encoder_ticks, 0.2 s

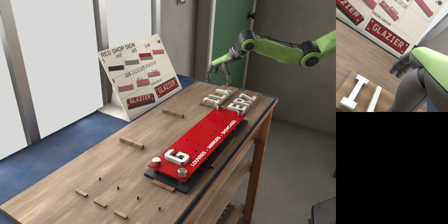R joints 39 32 66 -82 43, 610 -508 109, 0 0 -100, 52 -86 0, 81, tips 15 -1 124, 24 95 126, 7 95 125, -10 40 66. Torso joints 739. Base. Camera 1310 528 579, -36 -82 -45, -92 40 1
2497,2415,2800,1120,2542,81,15,-1,124,24,95,126,7,95,125,-10,40,66,739,0,0,2048

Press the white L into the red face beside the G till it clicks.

2494,2417,2806,1116,2543,81,15,-1,124,23,94,126,7,96,125,-10,40,66,739,1,0,2048
